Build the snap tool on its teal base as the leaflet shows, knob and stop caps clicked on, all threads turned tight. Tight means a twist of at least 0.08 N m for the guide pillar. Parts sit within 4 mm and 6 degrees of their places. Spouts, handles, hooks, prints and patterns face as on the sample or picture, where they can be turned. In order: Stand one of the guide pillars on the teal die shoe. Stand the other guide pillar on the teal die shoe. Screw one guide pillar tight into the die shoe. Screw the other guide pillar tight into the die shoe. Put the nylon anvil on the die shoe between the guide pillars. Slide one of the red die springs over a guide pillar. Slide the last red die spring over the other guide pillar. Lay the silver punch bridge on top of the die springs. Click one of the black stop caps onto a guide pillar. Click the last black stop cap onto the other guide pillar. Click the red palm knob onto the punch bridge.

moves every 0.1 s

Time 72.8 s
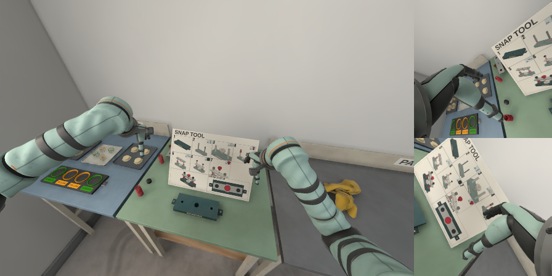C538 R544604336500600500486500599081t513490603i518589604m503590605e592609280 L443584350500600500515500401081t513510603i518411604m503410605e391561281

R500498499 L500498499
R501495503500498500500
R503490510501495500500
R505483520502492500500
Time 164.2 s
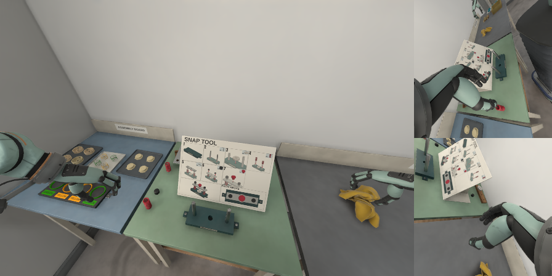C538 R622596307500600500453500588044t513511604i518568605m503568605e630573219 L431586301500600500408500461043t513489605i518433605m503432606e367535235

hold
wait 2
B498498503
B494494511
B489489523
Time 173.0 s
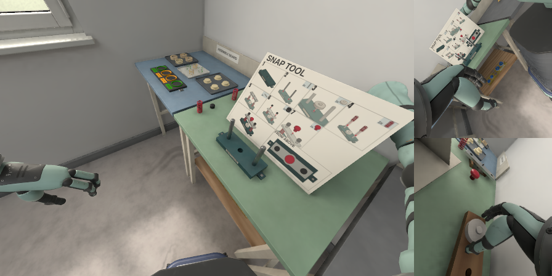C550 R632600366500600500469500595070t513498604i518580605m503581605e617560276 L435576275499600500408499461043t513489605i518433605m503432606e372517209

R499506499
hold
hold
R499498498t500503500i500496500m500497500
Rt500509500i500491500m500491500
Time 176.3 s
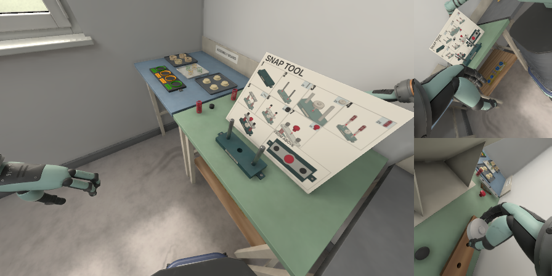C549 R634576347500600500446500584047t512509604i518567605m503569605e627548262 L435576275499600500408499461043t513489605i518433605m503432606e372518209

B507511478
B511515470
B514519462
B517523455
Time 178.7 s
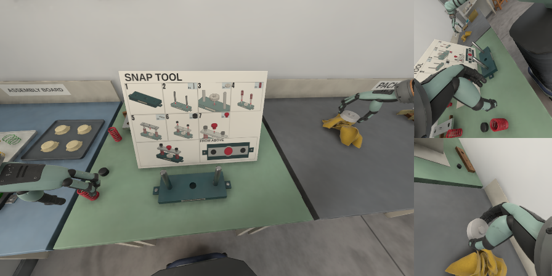C550 R634576347500600500446500584047t512509604i518567605m503569605e628548262 L435576275500600500408500461043t513489605i518433605m503432606e374517207

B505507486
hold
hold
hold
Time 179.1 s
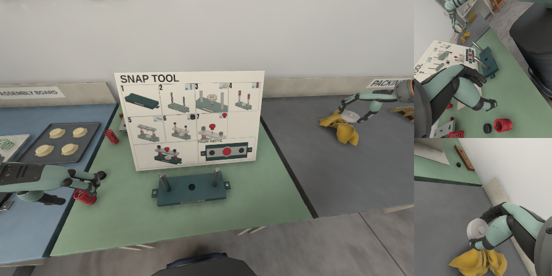C550 R634576347500600500446500584047t512509604i518567605m503569605e628548261 L435576275499600500408499461043t513489605i518433605m503432606e373517209

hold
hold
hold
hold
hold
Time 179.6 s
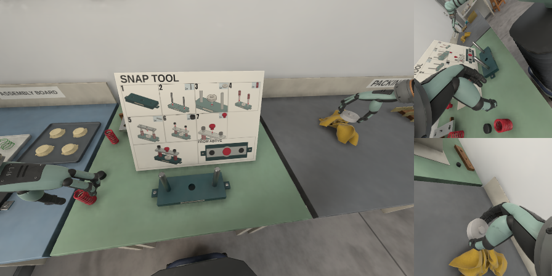C550 R634576347500600500446500584047t512509604i518567605m503569605e628548261 L435576275499600500408499461043t513489605i518433605m503432606e373518209

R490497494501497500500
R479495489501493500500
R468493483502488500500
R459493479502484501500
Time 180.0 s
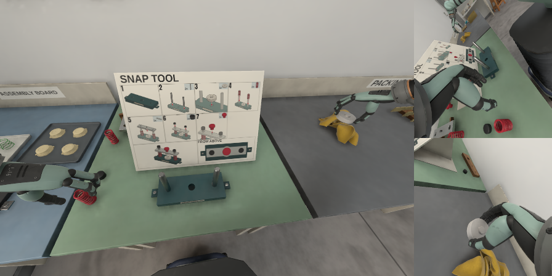C550 R626575343501600502437499578047t512509604i518567605m503569605e630547256 L435576275499600500408499461043t513489605i518433605m503432606e372518209

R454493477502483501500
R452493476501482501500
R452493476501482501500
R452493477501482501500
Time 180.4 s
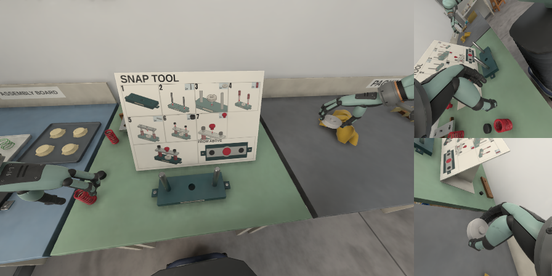C550 R605573334500600504419497559047t512509604i518567605m503569605e632545250 L435576275499600500408499461043t513489605i518433605m503432606e372518209

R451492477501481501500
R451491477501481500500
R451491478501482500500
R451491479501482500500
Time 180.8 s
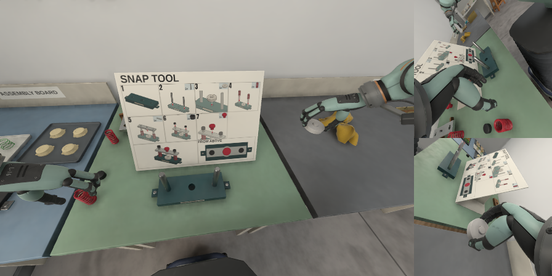C550 R584570325499600506406497534047t512509604i518567605m503569605e631544251 L435576275499600500408499461043t513489605i518433605m503432606e372518209

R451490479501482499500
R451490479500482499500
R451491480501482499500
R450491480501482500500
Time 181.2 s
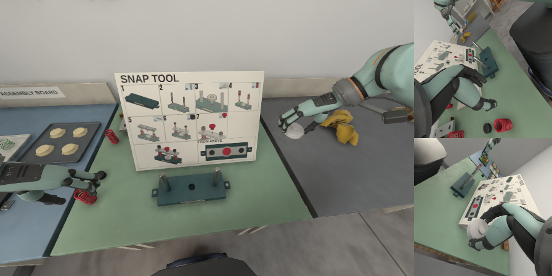C550 R562567317501600507400500508047t512509604i518567605m503569605e628543260 L435576275499600500408499461043t513489605i518433605m503432606e373518209

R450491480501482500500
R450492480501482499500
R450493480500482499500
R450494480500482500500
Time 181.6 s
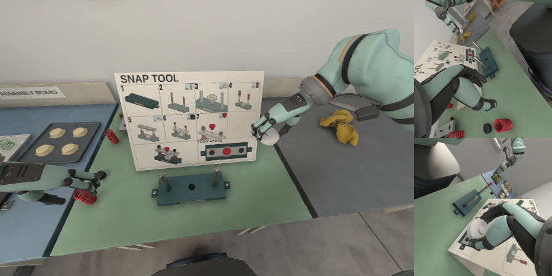C550 R541564309501600508402502481047t512509604i518567605m503569605e619547276 L435576275499600500408499461043t513489605i518433605m503432606e373518209

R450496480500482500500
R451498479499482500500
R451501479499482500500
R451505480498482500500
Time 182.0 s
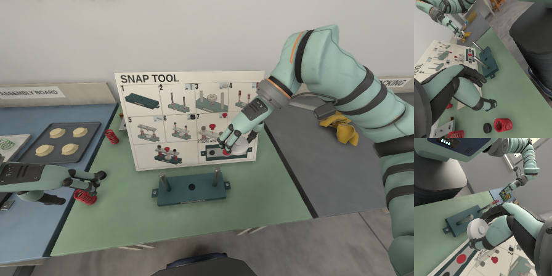C550 R519564300500600506411503455047t512509604i518567605m503569605e602550293 L435576275499600500408499461043t513489605i518433605m503432606e373518209

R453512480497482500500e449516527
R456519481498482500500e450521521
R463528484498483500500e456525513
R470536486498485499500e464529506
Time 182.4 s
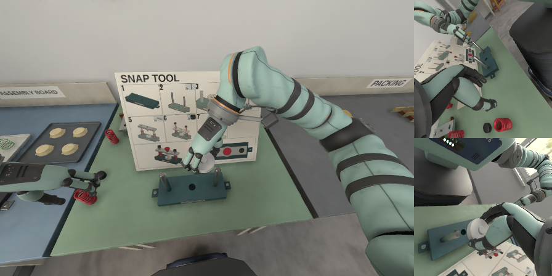C550 R500573293500600502426502433047t512509604i518567605m503569605e581558302 L435576275499600500408499461043t513489605i518433605m503432606e373517209

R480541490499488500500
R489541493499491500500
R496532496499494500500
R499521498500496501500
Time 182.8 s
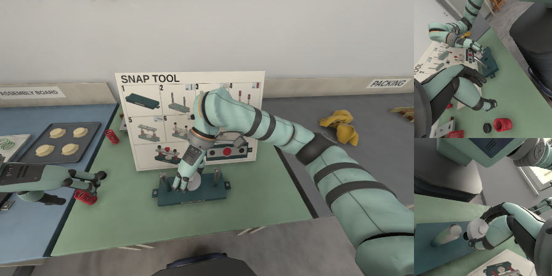C550 R494591290501600500437501422047t512509604i518567605m503569605e574570301 L435576275500600500408500461043t513489605i518433605m503432606e373518209

R500511499
R501504499
hold
R501499500
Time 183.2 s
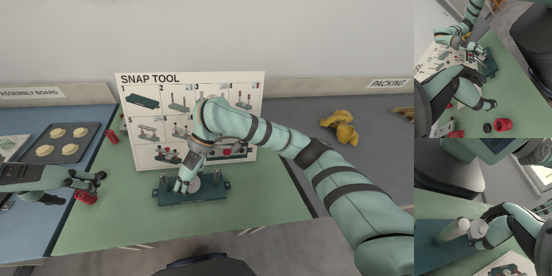C549 R493595290500600500438500421047t512509604i518567605m503569605e574573300 L435576275500600500408500461043t513489605i518433605m503432606e373518209

hold
hold
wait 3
R503498499
hold
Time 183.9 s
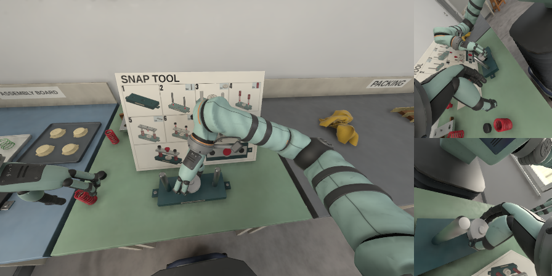C550 R494595290500600500438500422047t512509604i518567605m503569605e574573300 L435576275500600500408500461043t513489605i518433605m503432606e373518209

hold
hold
R501502500
R501505500499500500500
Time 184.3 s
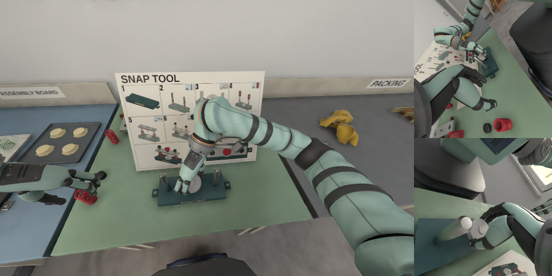C549 R494595290500600500438500421047t512509604i518567605m503569605e574573300 L435576275500600500408500461043t513489605i518433605m503432606e373518209

R501506500498500500500
R501506500498500500500
hold
R501500499
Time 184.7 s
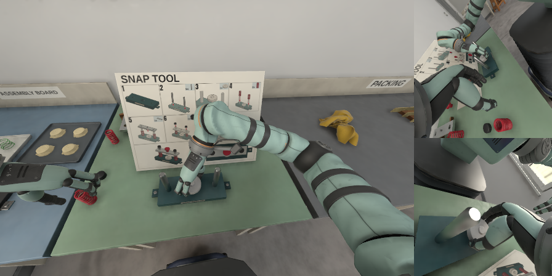C550 R494598290501600497438498421047t512509604i518567605m503569605e574575299 L435576275500600500408500461043t513489605i518433605m503432606e373518209

hold
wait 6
R501500499
hold
R501500500
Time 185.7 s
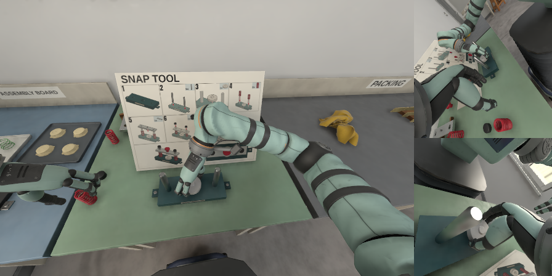C550 R494598290500600498438498422047t512509604i518567605m503569605e574576299 L435576275500600500408500461043t513489605i518433605m503432606e373518209

R501500500
hold
R501499499
hold
R501499498t501514499m501494499
